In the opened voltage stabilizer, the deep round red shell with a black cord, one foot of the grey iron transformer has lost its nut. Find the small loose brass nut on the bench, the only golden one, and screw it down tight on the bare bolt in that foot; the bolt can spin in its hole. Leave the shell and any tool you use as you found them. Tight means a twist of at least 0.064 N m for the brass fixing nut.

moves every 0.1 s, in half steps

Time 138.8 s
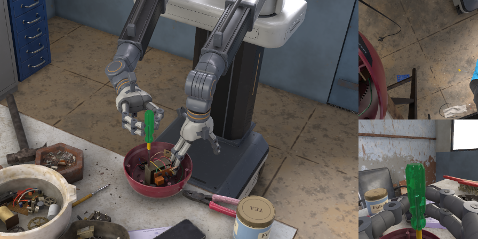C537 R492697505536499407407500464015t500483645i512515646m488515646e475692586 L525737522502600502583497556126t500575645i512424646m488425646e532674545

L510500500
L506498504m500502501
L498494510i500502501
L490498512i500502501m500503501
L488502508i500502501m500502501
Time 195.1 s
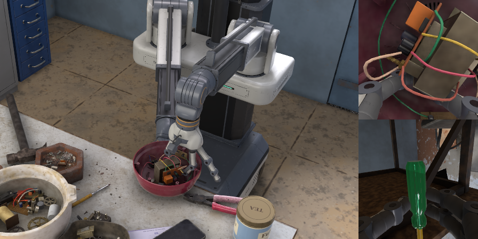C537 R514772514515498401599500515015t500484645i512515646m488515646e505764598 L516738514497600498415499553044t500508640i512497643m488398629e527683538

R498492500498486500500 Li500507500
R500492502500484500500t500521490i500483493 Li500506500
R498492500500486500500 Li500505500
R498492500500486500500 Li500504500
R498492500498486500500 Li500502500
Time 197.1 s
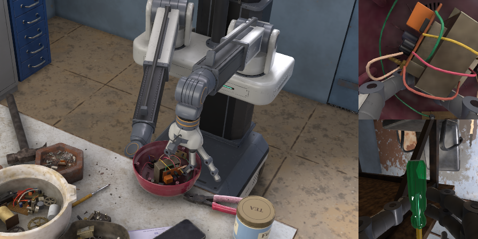C537 R514772514552498415585500552014t500484645i512516646m488514646e486765591 L516738514497600498415499553044t500509641i512499643m488398629e527683538

R498492498498482500500 Li500500499
R498492500498484500500 L500518502i500499499
hold
Li500500501
Li500503502
Li500506501
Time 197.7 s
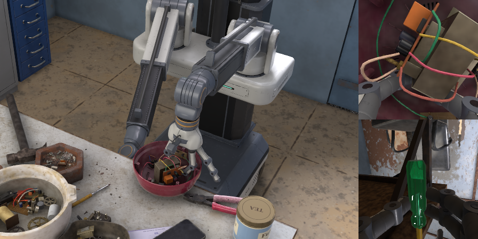C537 R513772514559497419581500559014t500484645i512516646m488514646e482765587 L516738514497600498415499553043t500508640i512497642m488398629e526684538

Li500507500
R500492500500494500500 Li500507500
R500492498500488500500 Li500507500
R498492498498484500500 Li500506500
R500492500498482500500 Li500505500
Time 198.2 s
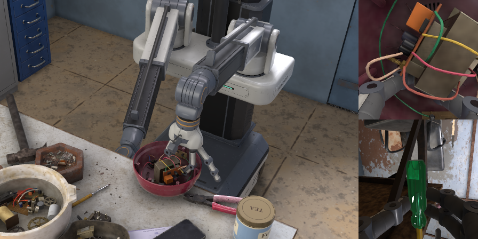C537 R513772514565497424576500565014t500484645i512516646m488514646e479765585 L516737514497600498415499553044t500509641i512499643m488398629e527683538

R500492500498482500500 Li500503500
R498492500500482500500 Li500502500
R498492498500484500500 Li500500499
R498492500498484500500 Li500499499
R500492500498490500500 Li500499499
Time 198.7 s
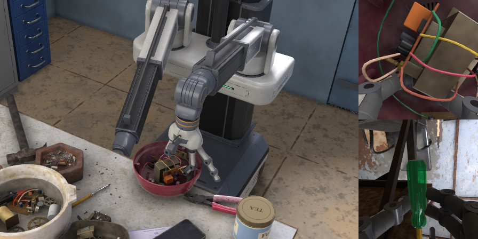C537 R513772514575497434566500575014t500484645i512516646m488514646e474766579 L516738514497600498415499553044t500508640i512497642m488398629e526684538

Ri500482492 Li500499501
Li500501502
Li500503502
Li500506501
Li500507500
L500516502i500507500
L500512502i500506500
L500508502i500505500
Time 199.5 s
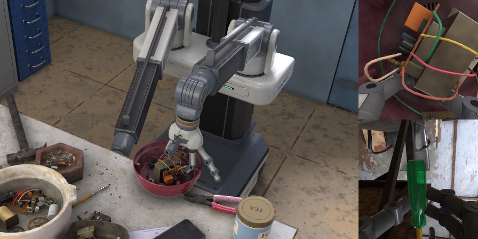C537 R513772514575498434566500575014t500484645i512516646m488514646e473766578 L516737514497600498415499553044t500509641i512499643m488398629e527683538

R500494500 L500504504i500504500
L500502504i500502499
R502494502 Li500501499
Li500499498
Li500498498
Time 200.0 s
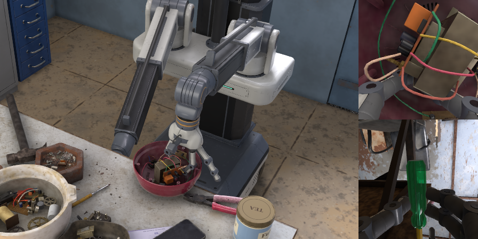C537 R513772514575497434566500575014t500484645i512516646m488514646e473766578 L516737514498600498415499553044t500508641i512498643m488398629e526683538

hold
R500496502 L500502502
Li500503499
Lt500502501i500498503
Lt500504500
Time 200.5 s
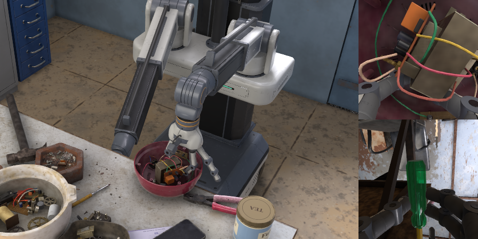C537 R513772514575498434566500575014t500484645i512515646m488514646e473766578 L516738514498600498415499553043t500507640i512495643m488398629e526683538

Lt500505500i500497503
Rt500520491i500482492 Lt500505499i500495504
Lt500502499i500493504
Lt500500499i500490505
Lt500497500i500486505
Lt500495501i500484506
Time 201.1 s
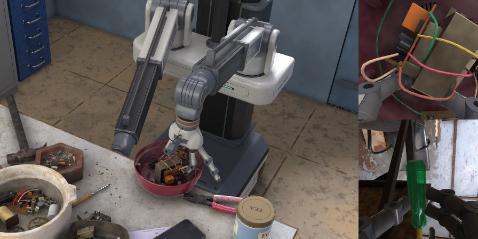C537 R513772514575497434566500575014t500484645i512515646m488514646e473766578 L516737514498600498415499553046t500509639i512495644m488398629e527683538

Lt500494502i500484505
Lt500495502i500484505
Lt500498502
Lt500502502i500488504
Lt500506501i500492504
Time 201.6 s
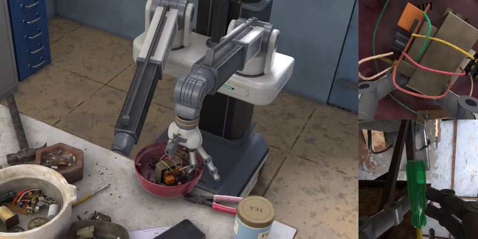C537 R513772514575498434566500575014t500484645i512515646m488514646e473766578 L516737514498600498416499554045t500506642i512490645m488398629e526683538

Lt500510500i500495504
L502504500t500510499i500498503
L500498502t500510499i500498503
R502494502 L498494502t500506499
L498490504t500501500i500493504
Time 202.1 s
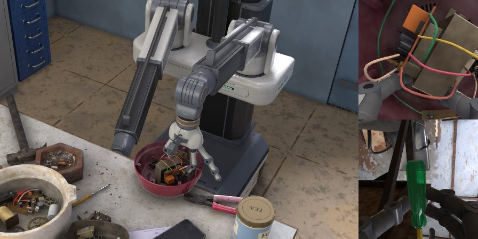C537 R514772514575498434566500575014t500483645i512515646m488514646e473766578 L516737514498600499415499553054t500517641i512493646m488398629e527683537

R504496500 L498490502t500494501i500492503
R502496500 Lt500490501i500492502
Li500498499
L500496502t500494500i500503498
Li500505498
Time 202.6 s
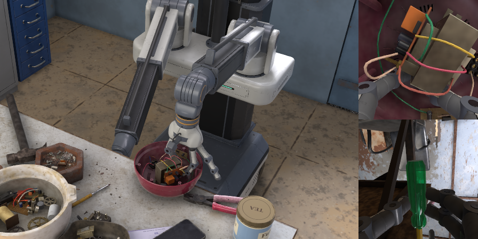C537 R514772514575497434566500575014t500483645i512515646m488514646e474766578 L516736514498600498416499554047t500507642i512488647m488398629e526682537

Lt500507504i500503500
Lt500519504
Lt500519504
Lt500515501
Lt500512499
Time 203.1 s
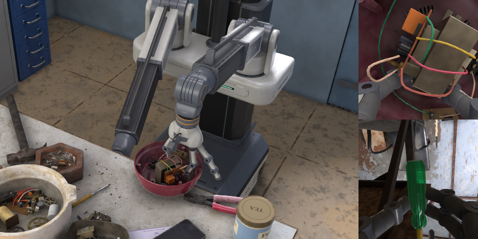C537 R514772514575497434566500575014t500483645i512515646m488514646e474766578 L516736514498600498415499553065t500526646i512490647m488398629e526682537

Lt500510497
Lt500509497i500501499
Lt500505498
hold
Lt500503500i500499499
Li500498499
Li500497500
hold
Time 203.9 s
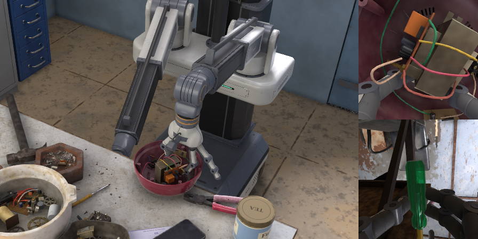C537 R514772514575497434566500575014t500483645i512515646m488514646e474766578 L516736514498600499415499553071t500532643i512491646m488398629e526682537

hold
L502494502
L502488502
L502482502
L502478504t500503500i500501501
L500474506
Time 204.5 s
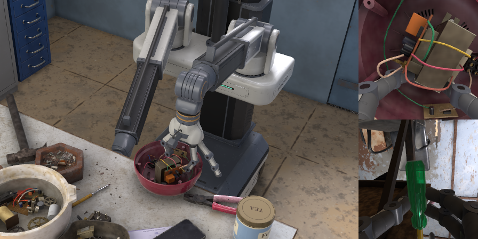C537 R514772514575497434566501575014t500483645i512515646m488514646e474766578 L516733514498600498415499553075t500536643i512489647m488398629e526680537

L500474508
L500476508
L500482508
L500488506
hold
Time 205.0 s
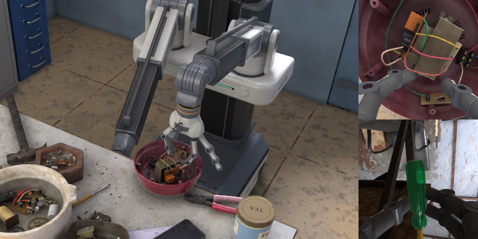C537 R514772514575497434566501575014t500483645i512515646m488514646e474766578 L516729515498600498415499553075t500537643i512491647m488398629e526676539

hold
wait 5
Ri500481491 L502496502492502508500
L506496504485502517500
L508496508481502523500
L506498510483502521500
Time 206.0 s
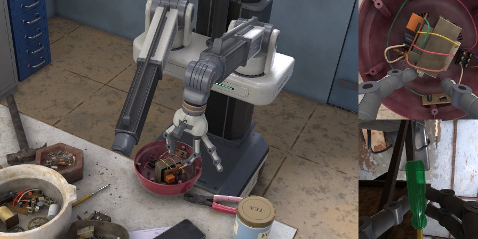C537 R514772514575497434566501575014t500483645i512515646m488514646e474766578 L517729515489599491416496555075t500537643i512491647m488398629e532677544

L504498506489500514500
L502496504
Lt500502499
L500496502
hold
Lt500491504i500493500
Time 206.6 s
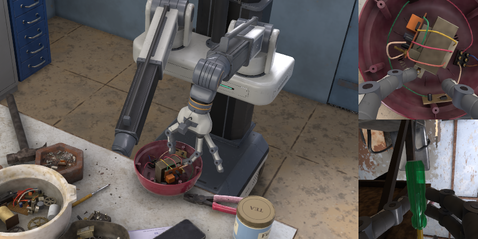C537 R514772514575497434566500575014t500483645i512515646m488514646e474766578 L518729516483597486417493555077t500538642i512491647m488398629e536678547

Lt500493505
Lt500492504
Lt500487501
Lt500486499
hold
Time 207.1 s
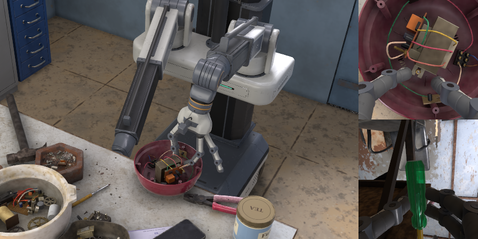C537 R514772514575497434566500575014t500483645i512515646m488514646e474766578 L518729516483597486417493555064t500522646i512484647m488398629e536678547

hold
hold
hold
hold
R502494502500510502500
R502494504500522502500
